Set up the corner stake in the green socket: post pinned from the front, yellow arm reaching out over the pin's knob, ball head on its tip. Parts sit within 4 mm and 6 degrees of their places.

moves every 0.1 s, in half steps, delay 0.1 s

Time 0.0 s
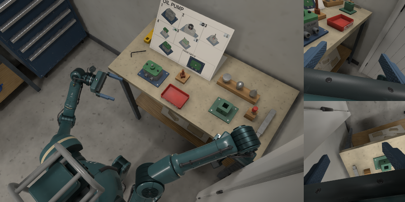C565 R542704282501600500426500567110e476678260 L427752378592527471471496404110e344790353

hold
R500498500 L500498500
R500490500e500490500 L500490500e500490500
R500480500e500478500 L500480500e500478500
R500470500e498468501 L500470500e499470498
R500462500e500462500 L500462500e500462500
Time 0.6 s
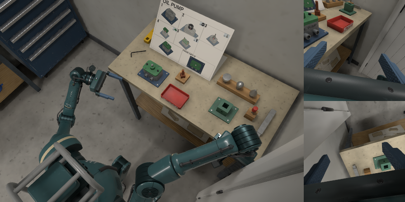C565 R542701282501600500426500567110e476675260 L427749378592527471471496404110e344788353

R500454500e502460499 L500454500e501456502
R500448500e506460498 L500448500e500452506
R500452500e504460499 L500452500e501456504
R500460500e500460500 L500460500e500460500
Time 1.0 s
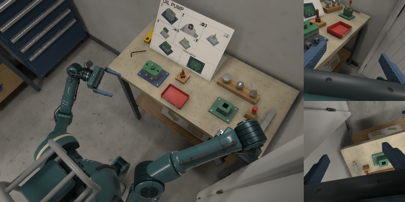C565 R542691282500600500426500567110e477667260 L427739378592527471471496404110e345778354

R500462500e500460500 L500462500e499462498
R500458500e500460500 L500460500e500460500
R500460500e500458500 L500460500e500460500
R500462500e500458500 L500460500e500460500
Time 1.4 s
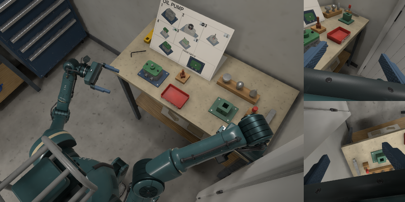C565 R542682282501600500426500567110e477658259 L427730378592527471471496404110e345769354

R500458500e500460500 L500458500e500460500
R500458500e500460500 L500460500e500460500
R500460500e500460500 L500460500e500460500
R500462500e500460500 L500462500e499460498
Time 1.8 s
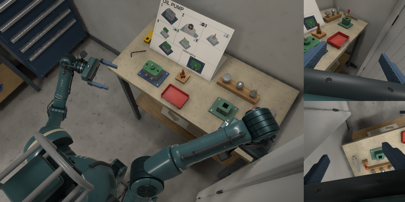C565 R541673282501600500426500567110e477649259 L427721378592527471471496404110e345760354

R500460500e500460500 L500460500e500460500
R500462500e498460501 L500462500e499462498
R500462500e498460501 L500462500e499462498
R500458500e500460500 L500458500e500460500
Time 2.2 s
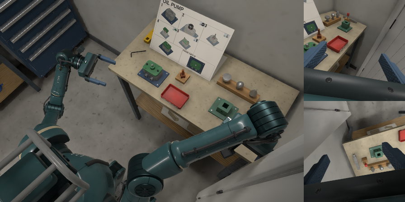C565 R542664282500600500426500567110e477640259 L427712378592527471471496404110e345751354

R500460500e500460500 L500460500e500460500
R500462500e500460500 L500462500e500460500
R500462500e500460500 L500462500e499462498
R500460500e500460500 L500460500e500460500
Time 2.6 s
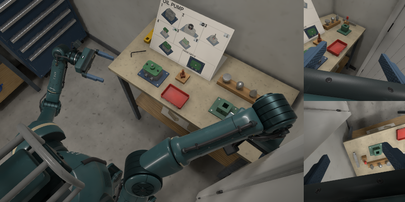C565 R541655282500600500426500567110e477631259 L427704378592527471471496404110e345743354

R500462500e500460500 L500460500e500462500
R500466500e498460501 L500466500e501464497
R500474500e493460503 L500476500e499470492
R500484500e495474504 L500486500e498480494
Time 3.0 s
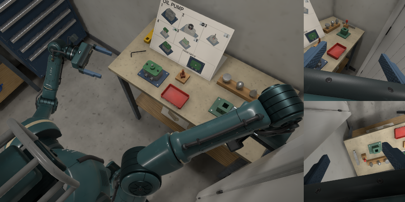C565 R542647282500600500426500567110e476622259 L427695378592527471471496404110e345734353

L500492500
hold
hold
R500498500
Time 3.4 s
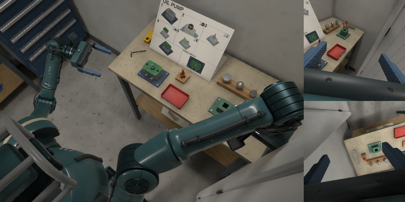C565 R542645282501600500426500567110e476619260 L427693378592527471471496404110e344732353

hold
B501501500
B506504499
B514510497
B524517495
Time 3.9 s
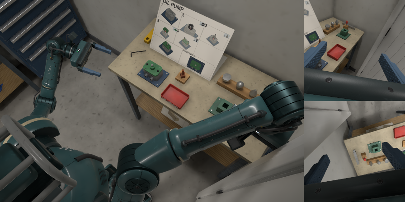C565 R542645282501600500426500567110e476619261 L427693379592527471471496404110e345732354

B532523493
B538528492
B543531492
B545533491
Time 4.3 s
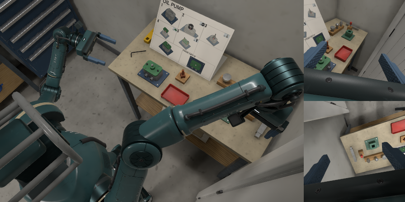C565 R544645296501600500427500569110e478619275 L432693395591527469469496405110e348732371

B545533491
B543531491
B539528492
B532523493
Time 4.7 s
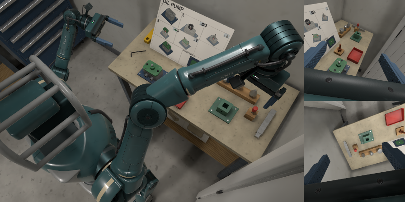C565 R548645317501600500429500571110e481619298 L439693418590527466466496406110e355731397

B524518495
B516511497
B507505498
hold
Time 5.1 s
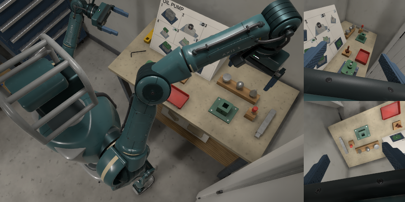C565 R551645329501600500430501572110e484619311 L443694432590527465465496407110e359731412

hold
hold
hold
hold
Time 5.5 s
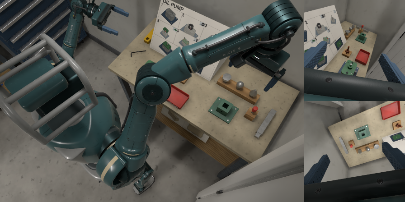C565 R551645328501600500430500572110e484619311 L443693431590527465464496407110e359731412

hold
hold
hold
R503506503501500502500
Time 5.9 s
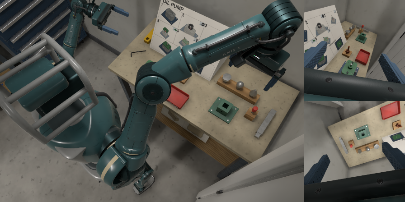C565 R551645328501600500430500572110e484619311 L443693432590527465464496407110e359731412

R508516505503500503500
R516528509506502504500e515514511
R524542512507502506500e523522517
R532554516509502507500e530528518
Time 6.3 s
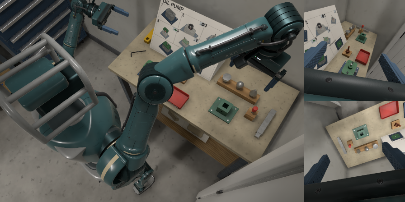C565 R553648329498600502431497572110e486621312 L443693432590527465464496407110e359732412

R536564516511504507500e536532521
R541572517512506508500e539540524
R547582516514506508500e543548524
R552590514515508505500e546558525
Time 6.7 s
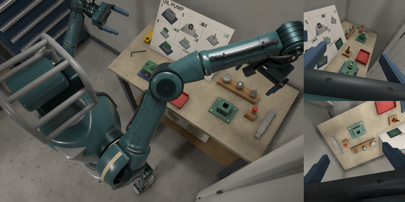C565 R560662333492599510433487574110e493628316 L443693432590527465464496407110e359731412

R554598512514510503500e544566526
R557602508515510499500e544572526
R561606503514510497500e544578520
R562610496512510493500e543586518
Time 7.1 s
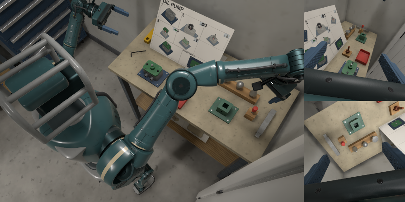C565 R572683336491597521439477576110e503642322 L443693432590527465464496407110e359731412

R563610491511512489500e537596518
R561608486510510486500e535598513
R559604482509508484500e527598505
R556600479507506480500e522604502
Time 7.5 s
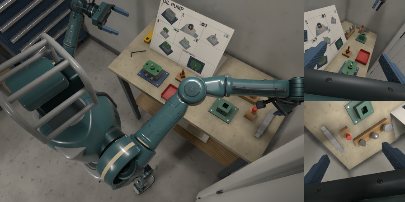C565 R586708334499595530443475578110e512663325 L443693432590527465464496407110e359731412

R551596476505504479500e515606499
R547588478502500478500e511604489
R542582480502496476500e503604486
R532578484502494476500e499594485
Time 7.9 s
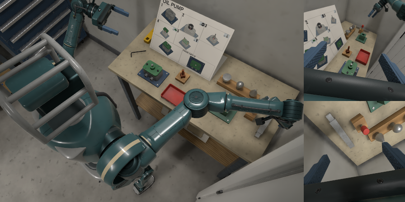C565 R598729330514593533442481579110e516686324 L443693432590527465464496407110e359731412

R525572486500492478500e493590481
R518564491499490481500e491586476
R511560496500488483500e488580473
R504554500501488485500e484570474
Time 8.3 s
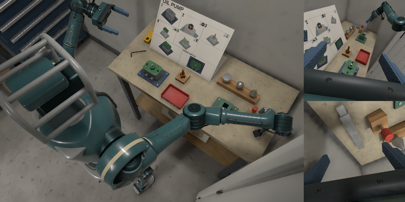C565 R604745326526590534435491575110e515706319 L443693432590527465464496407110e359732412

R499548503501486487500e484560476
R497544503500486489500e484554474
R496538506501488491500e485544478
R494532507502490493500e485534484
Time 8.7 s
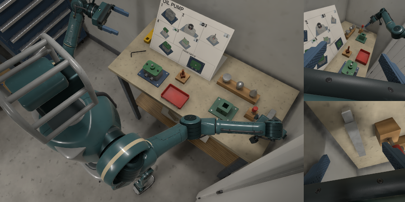C565 R604756327532587537427498568110e512720314 L443693432590527465464496407110e359732412

R493524505500494496500e489526487
R493516503500496496500e492520490
R496508501e495512493
R498504501500498500500e499504498
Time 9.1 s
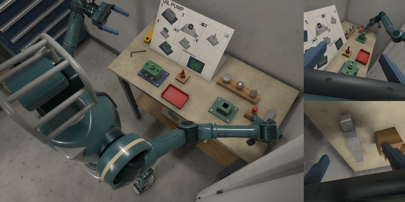C565 R603761328533586539423501564110e510726311 L443693432590527465464496407110e359731412

R500502500
hold
hold
R500500500500500500460
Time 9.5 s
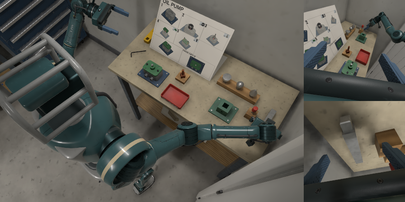C565 R602762328533586540422501563110e510726310 L443693432590527465464496407110e359732412

R500500500500500500460
R500500500500500500460
R500500500500500500460
R500500500500500500468
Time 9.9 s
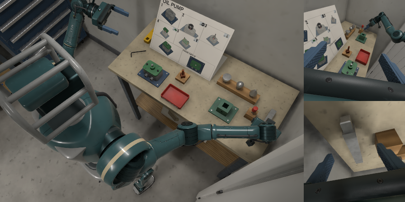C565 R602762328533586540422500563086e510726310 L443693432590527465464496407110e359732412

hold
hold
hold
R503502501
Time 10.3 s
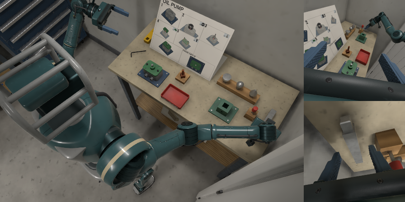C565 R602762328533586540422500563058e510726310 L443693432590527465464496407110e359732412

R507512508
R514522514
R515530516
R514530514
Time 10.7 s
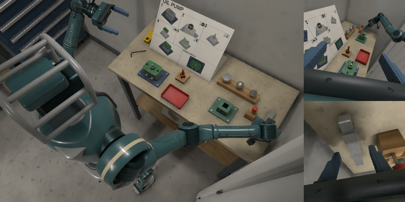C565 R605765330533586540422501563058e511725309 L443693432590527465464496407110e359732412

R511530513
R509526512
hold
R501504502
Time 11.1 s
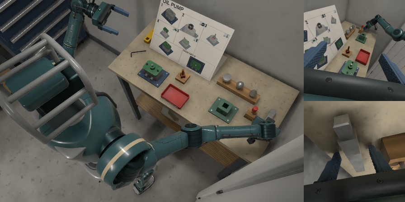C565 R607771333533586540422500563058e513724307 L443693432590527465464496407110e359732412

R500500500
R500500500500500500460
R500500500500502500460
R500500500500500500460
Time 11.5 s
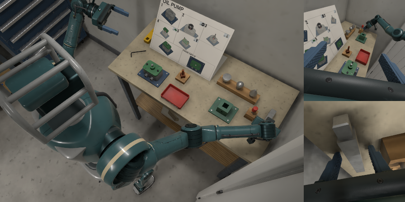C565 R607771333533586540423501563051e513724307 L443693432590527465464496407110e359732412

R500500500500500500460
R500500500500500500462
R500500500
hold
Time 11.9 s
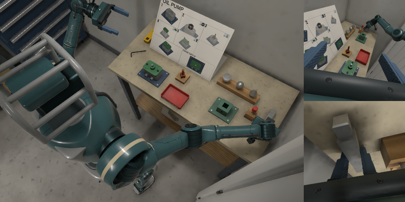C565 R607771333533586540423501563025e513724307 L443693432590527465464496407110e359732412

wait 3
R500482500
R500460500
R501426502499498498500
R494402502495496498500
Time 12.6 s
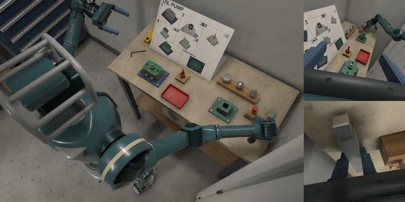C565 R607769333532586539423500563025e513724308 L444693432590527465464496407110e359732412

R486398508486490497500
R476406511479484495500e498474529
R473418512475480497500e495476526
R471426513473478495500e498478522
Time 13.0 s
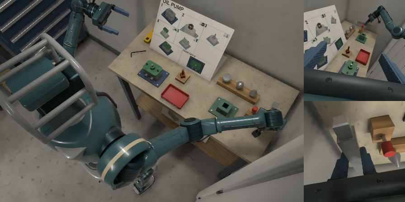C565 R604749334531590532418508557025e513719313 L443693432590527465464496407110e359731412

R473430512473478495500e497480520
R471434513473478495500e496480519
R471438513473478495500e496482517
R471442513473478495500e496484517
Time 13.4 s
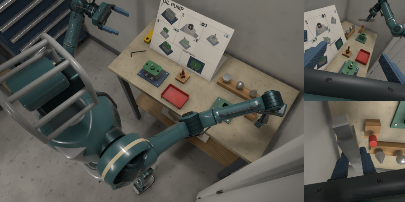C565 R597736336529594517411520540025e513714317 L443693432590527465464496407110e359731412

R472448511471478496500
R472452511471480496500
R473456512473480495500
R471462513473478495500
